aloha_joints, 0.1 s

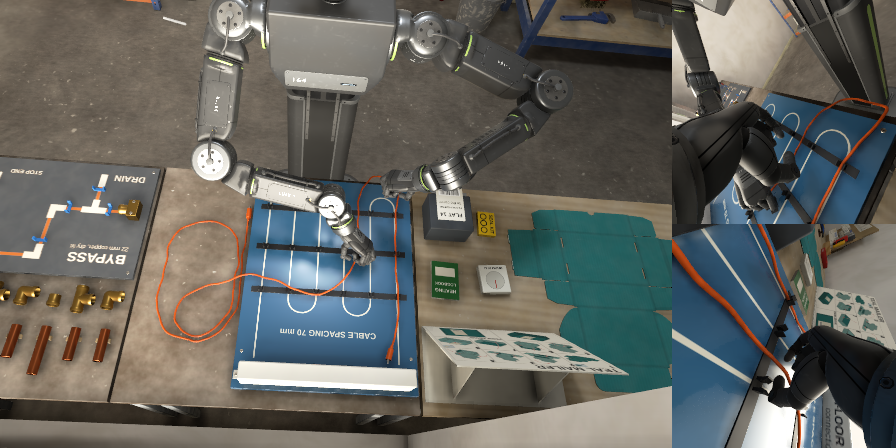R joints 48 12 -90 92 15 -50 10, 450 115 23, 45 -10 -89, 22 98 0, 13, tips 14 22 91, 14 58 91, 5 36 63, -9 34 56, -18 33 50. L joints 51 76 -73 130 104 -60 -74, 305 197 146, 8 -4 -100, 42 91 -1, 12, tips 14 -22 91, 14 -57 92, 5 -36 63, -8 -34 55, -18 -33 50. Torso joints 782. Base. Camera 914 -16 1137, -46 6 -89, -3 100 9
[0.889, 1.333, -1.276, 2.274, 1.809, -1.047, -1.294, 0.15, 0.014, -0.022, 0.091, 0.014, -0.057, 0.092, 0.005, -0.036, 0.063, -0.008, -0.034, 0.055, -0.018, -0.033, 0.050, 0.844, 0.215, -1.569, 1.612, 0.263, -0.874, 0.175, 0.16, 0.014, 0.022, 0.091, 0.014, 0.058, 0.091, 0.005, 0.036, 0.063, -0.009, 0.034, 0.056, -0.018, 0.033, 0.050, 0.782, 0.000, 0.000, 0.000]

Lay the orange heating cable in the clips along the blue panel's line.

[0.889, 1.333, -1.276, 2.274, 1.809, -1.047, -1.294, 0.15, 0.014, -0.022, 0.091, 0.014, -0.057, 0.091, 0.005, -0.036, 0.062, -0.008, -0.034, 0.056, -0.018, -0.033, 0.049, 0.843, 0.215, -1.569, 1.611, 0.261, -0.874, 0.176, 0.16, 0.014, 0.023, 0.091, 0.014, 0.056, 0.091, 0.005, 0.036, 0.063, -0.009, 0.034, 0.056, -0.018, 0.033, 0.050, 0.782, 0.000, 0.000, 0.000]
